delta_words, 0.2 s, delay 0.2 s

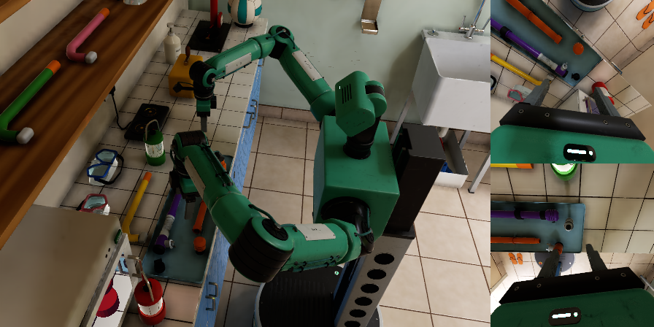R -103 948 1208, 0 100 0, -6 0 100, 55. L -129 898 780, -12 99 -5, 35 -1 -94, 89. Camera 2022, 3 69 73, 100 -5 0

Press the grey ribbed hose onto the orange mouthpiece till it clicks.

R left 33 down 49 near 7 ccw 3 L right 11 down 56 away 44 tipnear 3 ccw 22 tipleft 5 close 34
